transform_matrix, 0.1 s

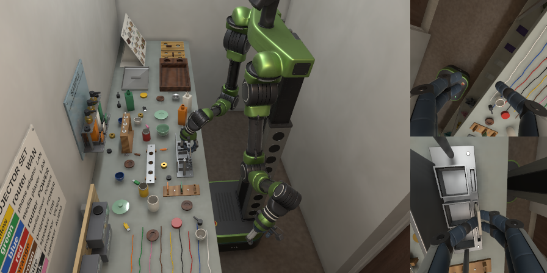R 330 42 76, -12 -1 -99, -99 0 12, 0, tips 0 -7 144, 12 8 146, -12 8 146. L 120 659 219, 0 0 -100, 91 42 0, 59, tips 0 39 145, 12 -38 147, -12 -38 147. Base. Camera 465 1187 1288, -13 -71 -69, -99 12 7
right matrix: 0.000 -0.993 -0.120 0.330 -1.000 0.002 -0.013 0.042 0.013 0.120 -0.993 0.076; gripper: 0.000; thumb: 0.000 -0.007 0.144; index: 0.012 0.008 0.146; middle: -0.012 0.008 0.146
left matrix: -0.421 0.907 0.001 0.120 0.907 0.421 -0.002 0.659 -0.002 0.000 -1.000 0.219; gripper: 0.059; thumb: 0.000 0.039 0.145; index: 0.012 -0.038 0.147; middle: -0.012 -0.038 0.147
base: 0.000 0.000 0.000

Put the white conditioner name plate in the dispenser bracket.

right matrix: 0.000 -0.993 -0.119 0.330 -1.000 0.002 -0.014 0.041 0.014 0.119 -0.993 0.074; thumb: 0.000 0.019 0.128; index: 0.012 -0.017 0.133; middle: -0.012 -0.016 0.133
